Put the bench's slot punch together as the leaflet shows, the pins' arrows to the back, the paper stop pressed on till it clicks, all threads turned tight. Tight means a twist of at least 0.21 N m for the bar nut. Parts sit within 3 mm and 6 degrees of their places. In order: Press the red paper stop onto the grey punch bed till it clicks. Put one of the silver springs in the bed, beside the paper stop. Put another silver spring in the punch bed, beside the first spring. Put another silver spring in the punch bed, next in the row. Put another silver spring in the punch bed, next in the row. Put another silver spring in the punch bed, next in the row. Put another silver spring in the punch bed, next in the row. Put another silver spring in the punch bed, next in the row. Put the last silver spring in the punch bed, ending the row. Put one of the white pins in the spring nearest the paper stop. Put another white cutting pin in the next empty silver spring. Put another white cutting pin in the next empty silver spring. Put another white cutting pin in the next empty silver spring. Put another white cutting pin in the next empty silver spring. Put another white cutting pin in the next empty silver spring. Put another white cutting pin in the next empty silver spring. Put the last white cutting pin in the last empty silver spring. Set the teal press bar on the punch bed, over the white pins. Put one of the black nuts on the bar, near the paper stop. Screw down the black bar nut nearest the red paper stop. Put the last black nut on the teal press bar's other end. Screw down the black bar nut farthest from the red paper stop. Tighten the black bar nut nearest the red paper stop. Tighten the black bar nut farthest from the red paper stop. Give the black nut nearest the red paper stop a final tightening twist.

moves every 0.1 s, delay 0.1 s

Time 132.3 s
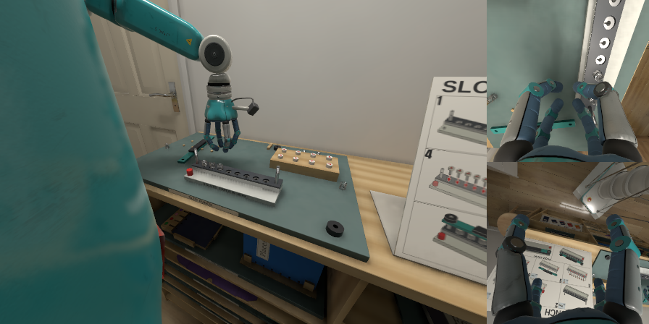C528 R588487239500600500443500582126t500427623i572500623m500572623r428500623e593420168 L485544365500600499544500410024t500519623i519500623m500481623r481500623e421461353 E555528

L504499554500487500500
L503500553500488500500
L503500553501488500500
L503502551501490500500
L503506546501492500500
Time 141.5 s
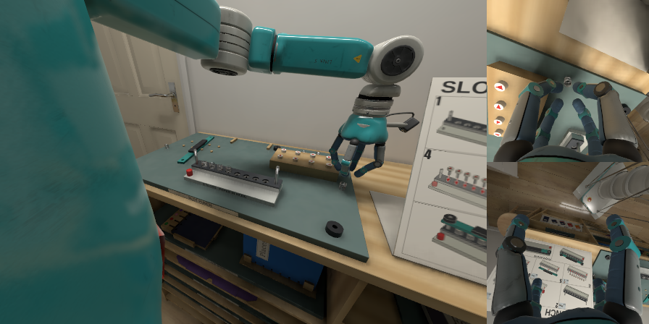C528 R588487239500600500443500582126t500427623i572500623m500572623r428500623e593420168 L561552334499600499567500426024t500519623i519500623m500481623r481500623e492488348 E555528

hold
hold
hold
L499506500
L499514499
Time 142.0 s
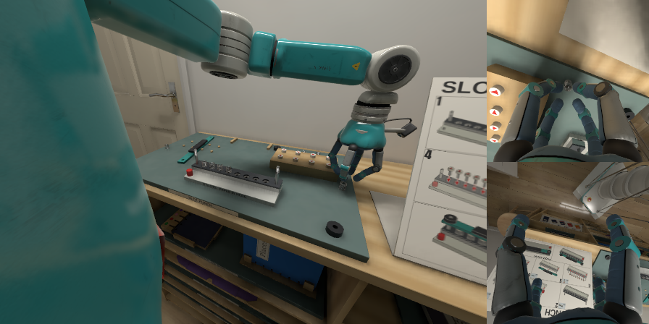C528 R588487239500600500443500582126t500427623i572500623m500572623r428500623e593420168 L561552335499600499567500426024t500519623i519500623m500481623r481500623e491488348 E555528

L498516499
L498512499
L499506500
hold
hold
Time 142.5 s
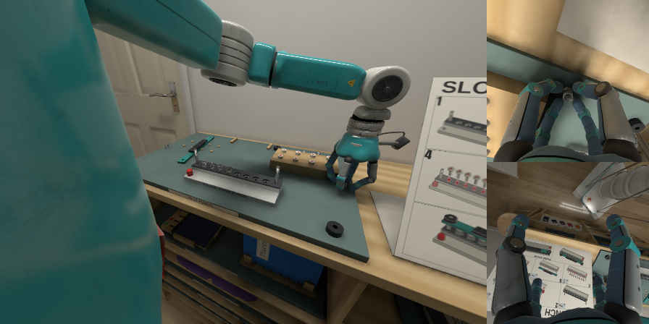C528 R588487239500600500443500582126t500427623i572500623m500572623r428500623e593420169 L561559334499600499567500426024t500519623i519500623m500481623r481500623e492491347 E555528

L499499499
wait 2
Lt500496500i496500500m500505500r508500500
Lr509500500
Lt500496500i496500500m500505500r505500500
Lt500496501i496500501m500506500r505500500
Lt500496500i496500500m500505500
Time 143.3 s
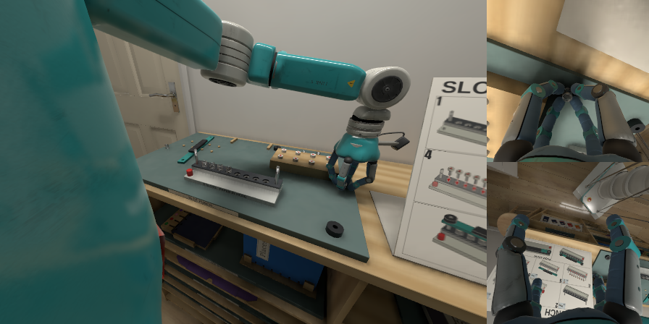C528 R588487239500600500443500582126t500427623i572500623m500572623r428500623e593420168 L561559334499600499567500426015t500515623i515500623m500486623r487500623e491492347 E555528

Lt500496500i495500500
Lt500498498i495500497m500505497r505500497
Lt500495496i490500494m500510493r510500493
L499491500t500494496m500511494r511500494
L499478499m500509495r509500495
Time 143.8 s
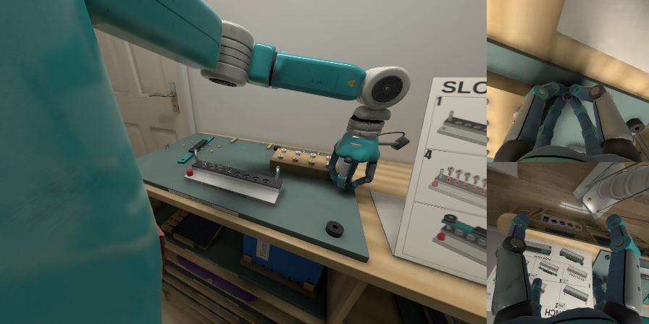C528 R588487239500600500443500582126t500427623i572500623m500572623r428500623e593420168 L561559334499600499567500426010t500512622i513500623m500489623r489500622e491491347 E555528

L492467500500501500500
L479464501500502499500t500495498
L464470503499504498500
L452483504499507498500i492500496
L447495504499509498500
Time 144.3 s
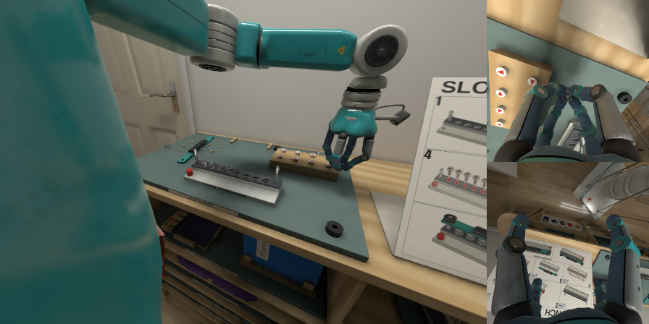C528 R588487239500600500443500582126t500427623i572500623m500572623r428500623e593420169 L550544335501600499564498423010t500512623i513500623m500489623r489500622e477483356 E555528

L446498504499510497500
L446499505498511496500
L446499505498512496500
L446499505499511496500
L446499504499511496500
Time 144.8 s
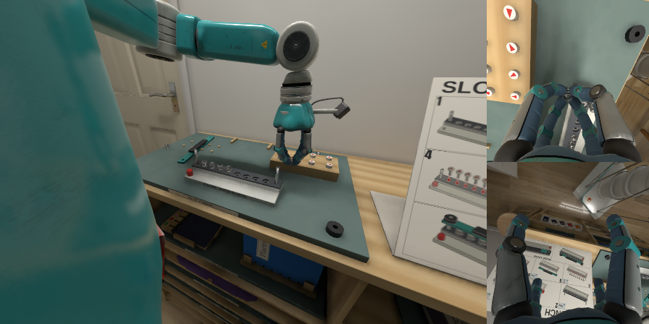C528 R588487239500600500443500582126t500427623i572500623m500572623r428500623e593420168 L521544338508600496547493412010t500512623i513500623m500489623r489500622e446477360 E555528

L447500504499510496500
L448502505499508497500
L459506504500505498500
L474513502500503499500
L488514501
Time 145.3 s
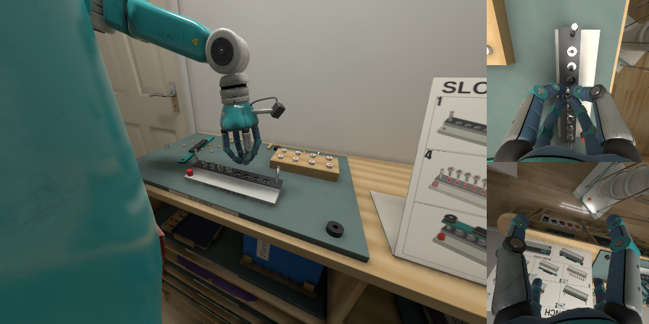C528 R588487239500600500443500582126t500427623i572500623m500572623r428500623e594420169 L497546340513599494533490406010t500512623i513500623m500489623r489500622e423466354 E555528

L496507501
L499501500
hold
hold
L499502500
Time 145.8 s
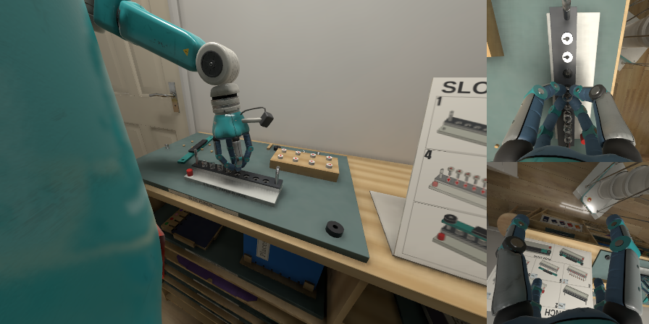C528 R588487239500600500443500582126t500427623i572500623m500572623r428500623e593420169 L495549340513599493533489406010t500512623i513500623m500489623r489500622e423466354 E555528

L499505500
L499505499
L499503499
L498501500
L498500501
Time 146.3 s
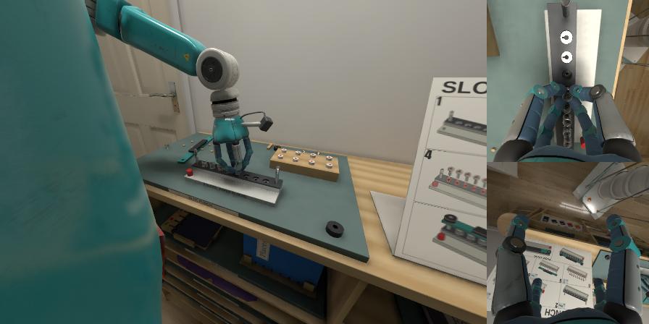C528 R588487239500600500443500582126t500427623i572500623m500572623r428500623e593420169 L494551340513599493533489406010t500512623i513500623m500489623r489500622e423467354 E555528

L498500501
L499500500501500502500
L502500499503499508500e516509506
L504500498506499513500
L503500498505500510500
